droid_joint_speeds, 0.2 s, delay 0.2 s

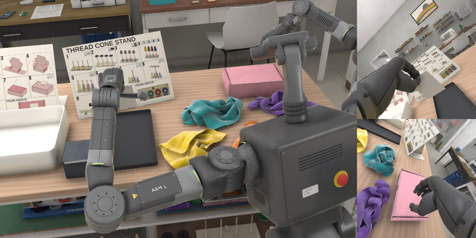R joints 135 49 -102 67 128 -77 -31, 618 -282 161, -10 8 -99, 63 78 0, 31, tips 15 23 124, 21 69 125, 4 69 125, -12 69 122, -28 71 110. L joints 115 94 -68 115 97 -37 5, 535 374 236, 63 -23 -74, -69 26 -67, 0, tips 15 -42 122, 21 -51 125, 6 -50 125, -12 -43 119, -27 -49 109. Torso joints 103. Base. Camera -590 616 856, 77 -30 -56, -40 -92 -5

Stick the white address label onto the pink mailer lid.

[-0.15, -0.19, 0.12, -0.73, 0.04, -0.48, -0.60, 0.73, 0.000, -0.003, 0.003, 0.000, 0.004, 0.002, 0.000, 0.000, 0.002, 0.000, 0.000, 0.000, 0.000, 0.000, 0.000, -0.06, -0.65, 0.05, 0.10, -0.98, -0.30, 0.98, 1.00, 0.005, -0.004, 0.003, 0.000, 0.000, 0.000, 0.000, 0.000, 0.000, 0.000, 0.000, 0.000, 0.000, 0.000, 0.000, -0.001, 0.000, 0.000, 0.00]
